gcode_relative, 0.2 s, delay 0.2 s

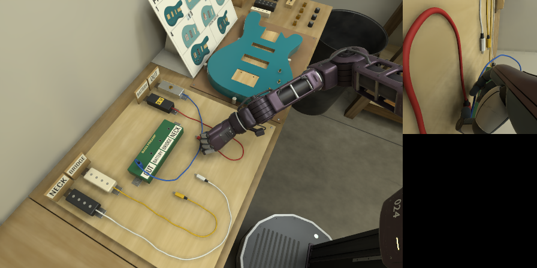R 533 -144 6, 70 -11 -71, 16 99 0, 12, tips 14 22 90, 14 57 91, 5 36 62, -9 34 55, -18 33 50. Base. Camera 414 196 656, 18 -48 -86, -93 -38 1

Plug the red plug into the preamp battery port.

G91 G1 X1.1 Y-0.3 Z-0.6 A0.0 B0.0 C0.0 S6.5
M100 (thumb) 0.1 0.6 1.1
M100 (index) 0.2 0.1 1.1
